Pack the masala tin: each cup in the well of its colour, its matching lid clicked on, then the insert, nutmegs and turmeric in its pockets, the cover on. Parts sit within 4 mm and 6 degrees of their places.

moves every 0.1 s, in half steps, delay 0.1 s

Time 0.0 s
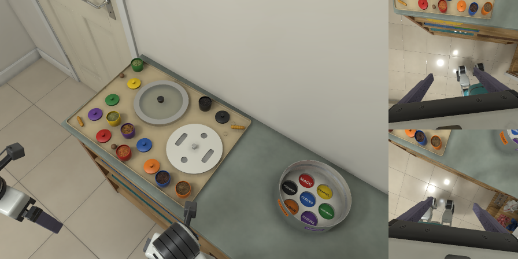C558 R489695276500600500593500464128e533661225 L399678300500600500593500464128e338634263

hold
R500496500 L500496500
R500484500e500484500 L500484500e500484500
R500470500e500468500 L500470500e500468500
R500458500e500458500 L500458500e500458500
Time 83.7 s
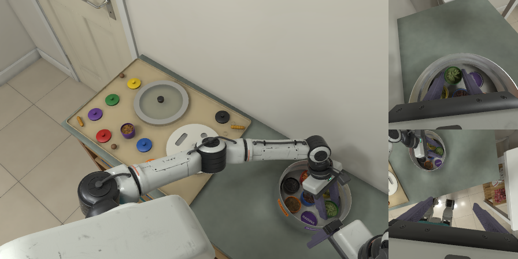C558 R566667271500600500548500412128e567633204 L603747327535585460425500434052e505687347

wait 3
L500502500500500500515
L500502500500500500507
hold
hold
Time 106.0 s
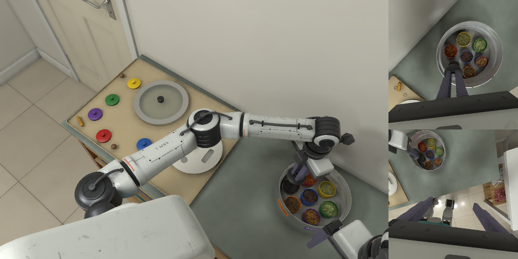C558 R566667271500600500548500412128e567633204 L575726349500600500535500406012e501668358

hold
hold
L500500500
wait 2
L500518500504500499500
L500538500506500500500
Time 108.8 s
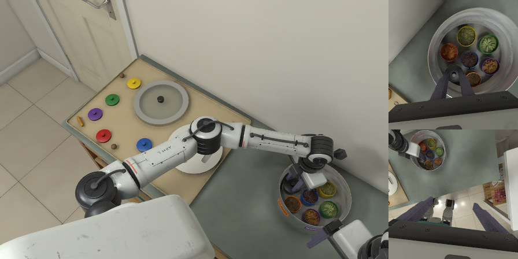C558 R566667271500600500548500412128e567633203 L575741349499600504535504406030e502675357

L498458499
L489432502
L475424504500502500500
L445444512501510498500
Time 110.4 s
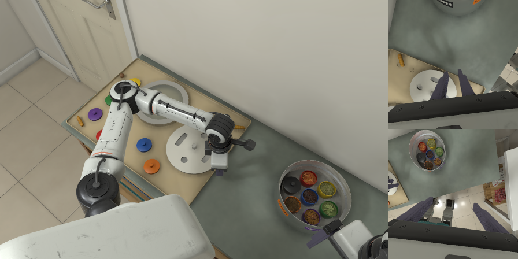C558 R566667271500600500548500412128e567633203 L508735359504600502490503401030e437674388

L400518517497520501500
L398520516497520501500
L398518516499520502500
L398518516499520502500
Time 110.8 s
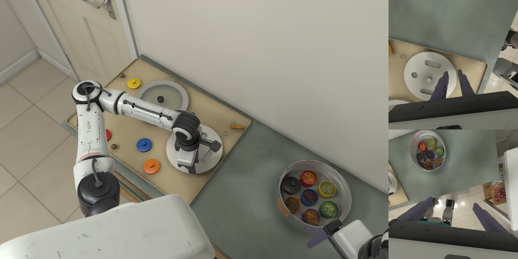C558 R566667271500600500548500412128e567633203 L485739363504600501475502403030e411669383

L400518517499518502500
L403518516497518501500e396468435
L405516516497518501500e403472427
L416514514500516500500
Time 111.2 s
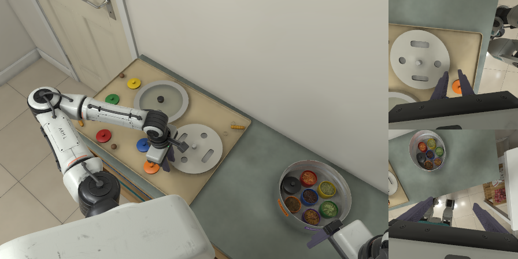C558 R566667271500600500548500412128e567633203 L464742366504600499461500408030e387662368

L432512511500514500500
L451508506499510502500
L468504505499506502500
hold
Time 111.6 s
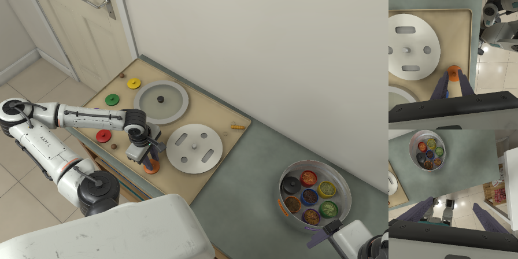C558 R566667271500600500548500412128e567633203 L452744368504600498454500411030e378657358

L495502502
hold
L500500500
hold
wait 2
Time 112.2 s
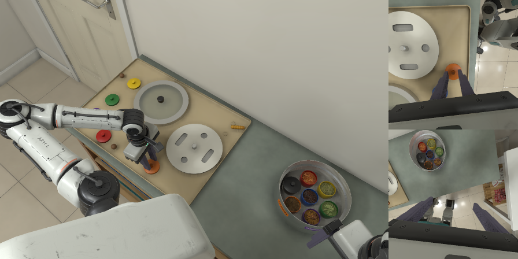C558 R566667271500600500548500412128e567633203 L452744368504600498454500411030e378657358

L500502500
L501508498
L501510498
L502510501
L500512500
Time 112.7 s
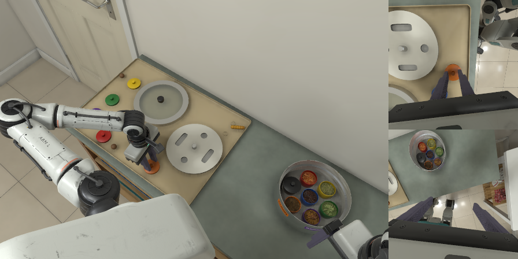C558 R566667271500600500548500412128e567633203 L452747368504600498454500411030e379657358

L500512500
L500510500
L500510500
L500508500
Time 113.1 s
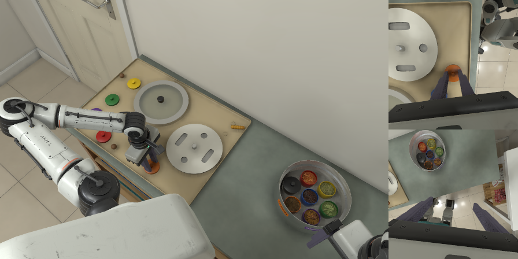C558 R566667271500600500548500412128e567633203 L452749367504600498454500411030e379657359

hold
hold
L500500500500500500470
hold
hold
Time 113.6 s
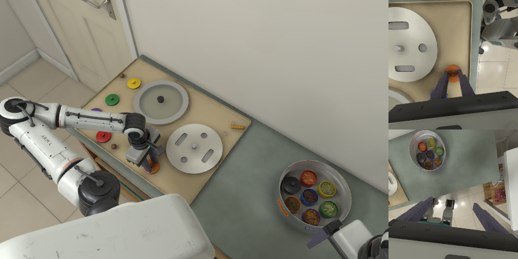C558 R566667271500600500548500412128e567633203 L452749368504600498454500411028e379657359

hold
hold
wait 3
L508480496
L519460494
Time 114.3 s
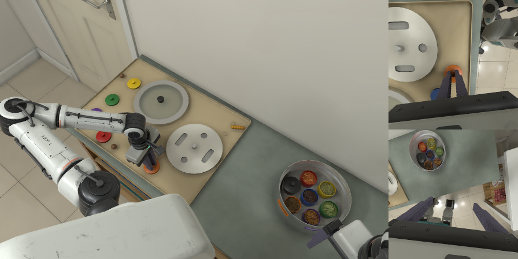C558 R566667271500600500548500412128e567633203 L452749367504600498454500411012e379657359

L543452486
L569452480500498500500
L588458474500492500500
L596466471500484500500
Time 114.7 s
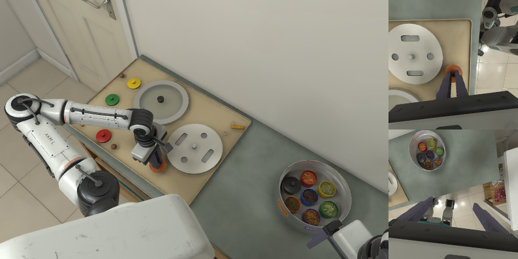C558 R566667271500600500548500412128e567633203 L464738364504600499455501411012e390662370

L600474470500482500500
L601480469498482499500
L601484467498484499500
L603486469500486500500
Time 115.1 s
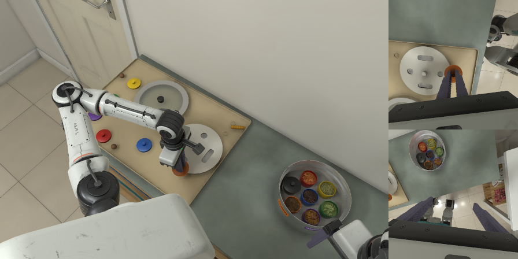C558 R566667271500600500548500412128e567633203 L486733358503600499467500405012e417669385

L603486469501486498500
L603488467501486498500
L603488469501488498500e617508500
L601488469501488498500e612502490
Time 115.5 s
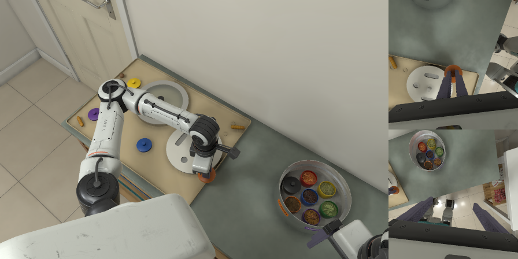C558 R566667271500600500548500412128e567633203 L508730351503600499478500403012e445673388

L601486469499486497500e607498481
L601488469499486497500
L603488469501488498500
L603488469501488498500
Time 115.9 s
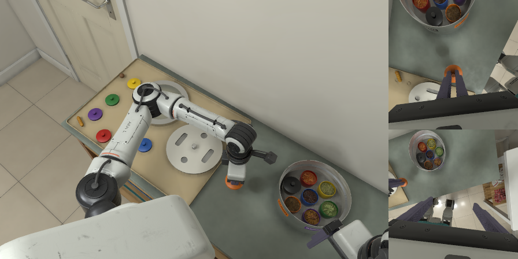C558 R566667271500600500548500412128e567633204 L531727344503600499488500401012e469673382

L603488469501486498500
L603490469501484498500
L600492470501482496500
L598494472501482496500
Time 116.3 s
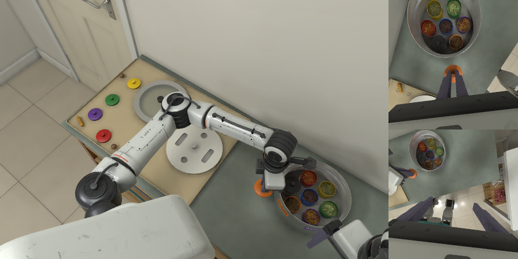C558 R566667271500600500548500412128e567633204 L556725337503600500501500400012e489671370

L587496476499488497500
L571502481
L549506488501500496500
L530508494
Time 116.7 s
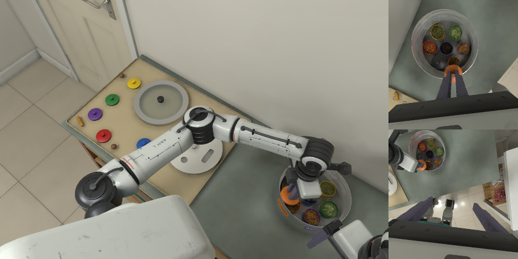C558 R566667271500600500548500412128e567633204 L571724332503600500507500400012e501669359

L513506498
L506504502
hold
hold
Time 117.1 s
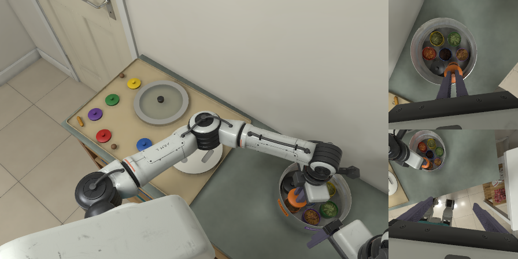C558 R566667271500600500548500412128e567633204 L574725332504600501506500400012e501670357

hold
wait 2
L500518500502500501500e500498500
L499538497504500499500e500510500
L501552498504500499500
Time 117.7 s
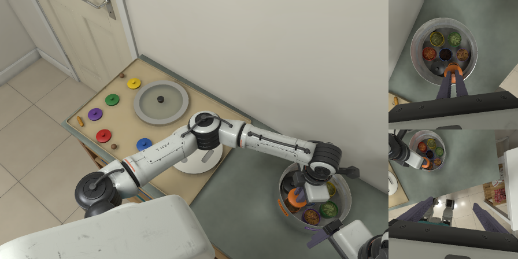C558 R566667271500600500548500412128e567633203 L574728332504600502506501400012e501670357

L500556500
L500548500
L500536500
L500526500
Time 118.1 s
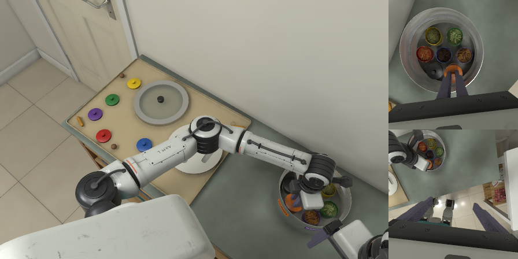C558 R566667271500600500548500412128e567633203 L574739332504600503506503400012e501676357

L500520500
L500510500
hold
hold
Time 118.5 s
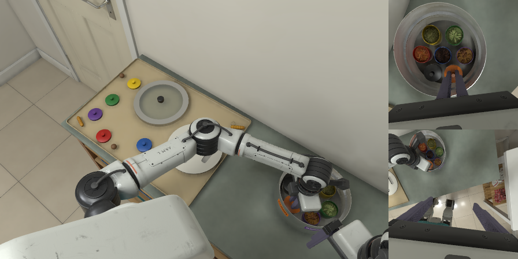C558 R566667270500600500548500412128e567633203 L574741331504600503506502400012e501677357

hold
hold
L500504500
L500500500502500501518
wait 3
